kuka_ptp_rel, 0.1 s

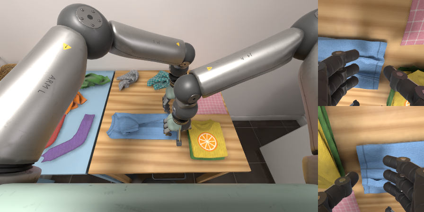R joints 104 20 -115 130 -69 -11 107, 390 -78 890, 15 0 -99, 1 100 1, 36, tips 0 -28 145, 23 26 147, 0 26 147, -23 26 147. L joints 105 -10 -124 72 -60 33 -96, 511 -76 891, -16 1 -99, 0 -100 -1, 36, tips 0 28 145, 23 -26 147, 0 -26 147, -23 -26 146. Torso joints 729. Base. Head 0 54. Camera 128 -1 1445, 58 0 -82, 0 -100 0

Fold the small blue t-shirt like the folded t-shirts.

R: PTP_REL {A1 -1.23, A2 -0.32, A3 -0.61, A4 -1.22, A5 0.37, A6 -0.40, A7 -0.92}
R: GRIP(36.7)
L: PTP_REL {A1 -0.84, A2 0.03, A3 -0.27, A4 0.44, A5 0.65, A6 -1.68, A7 0.56}
